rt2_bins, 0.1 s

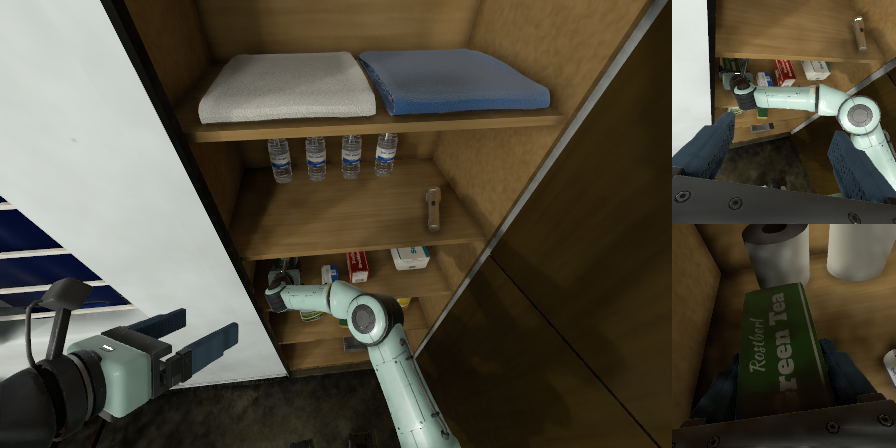R 578 110 77, 84 0 -55, 0 -100 0, 69. L 200 166 476, 63 -46 -63, -41 -88 24, 94. Camera 36 -8 835, 69 -7 -72, -10 -99 0

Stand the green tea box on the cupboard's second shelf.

0 128 128 128 128 128 128 77 128 128 128 128 128 128 0
